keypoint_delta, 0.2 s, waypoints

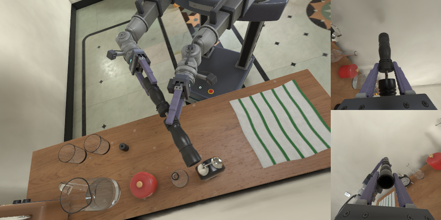R -131 427 291, 45 0 -89, -49 84 -25, 40. L -68 427 163, -29 0 -96, -1 -100 1, 40. Camera 723, -18 89 43, 98 20 0

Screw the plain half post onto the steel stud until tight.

R501500501483484490515516507 L499501501502509499502490499
